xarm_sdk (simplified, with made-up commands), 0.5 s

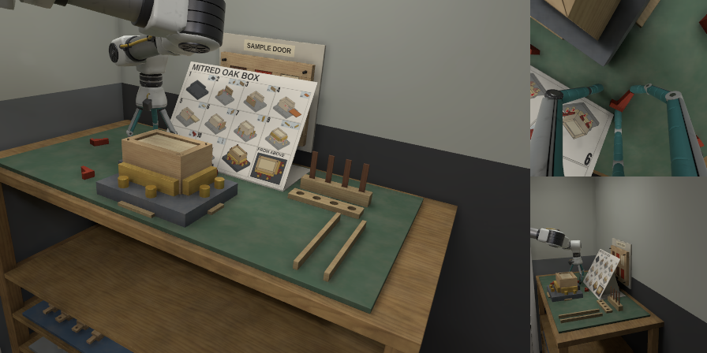R 493 -459 29, 3 0 -100, 56 83 2, 57, tips 0 -40 199, 28 16 200, -28 15 200. Base. Camera -662 -537 456, 90 -20 -39, -19 -98 8
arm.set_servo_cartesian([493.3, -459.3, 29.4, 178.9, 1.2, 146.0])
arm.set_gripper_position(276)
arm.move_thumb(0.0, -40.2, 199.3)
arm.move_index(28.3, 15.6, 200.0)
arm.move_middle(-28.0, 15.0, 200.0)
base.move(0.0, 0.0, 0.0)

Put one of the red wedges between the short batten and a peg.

arm.set_servo_cartesian([493.2, -459.8, 68.1, 178.9, 1.2, 146.0])
arm.set_gripper_position(203)
arm.move_thumb(0.0, -39.5, 199.5)
arm.move_index(17.7, 14.6, 198.0)
arm.move_middle(-19.0, 14.0, 198.0)
base.move(-0.1, 0.0, 0.0)
